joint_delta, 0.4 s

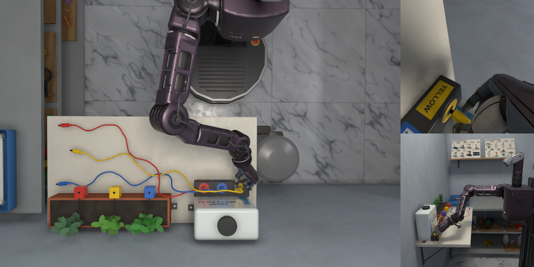R joints 92 16 -124 95 11 -51 33, 613 12 64, 80 -36 -48, 33 93 -14, 9, tips 13 24 104, 13 55 105, 5 37 61, -8 33 55, -18 33 49. Torso joints 661. Base. Camera 399 -159 1207, 2 2 -100, 0 100 2

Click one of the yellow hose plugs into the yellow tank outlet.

R502496502498511492499503t500499500i500502500m500500501r500500500l500500501 B500500500
